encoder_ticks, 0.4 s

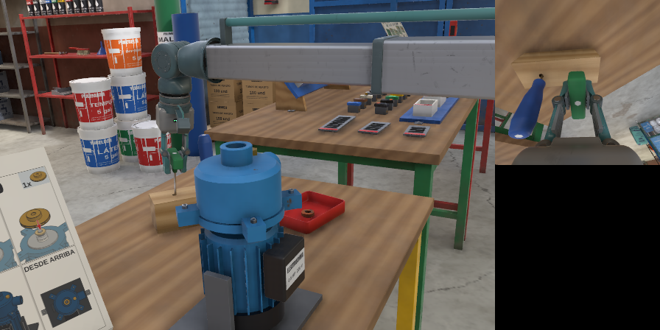R joints 3 90 295 295 0 -82 36, 1130 -63 142, 13 -1 -99, 62 78 8, 22. Torso joints 613. Base. Camera 490 680 451, 50 -81 -31, -86 -51 -5
2086,3075,295,295,2048,1110,2455,22,613,0,0,2048

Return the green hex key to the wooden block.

2086,3072,296,296,2048,1110,2455,35,613,0,0,2048
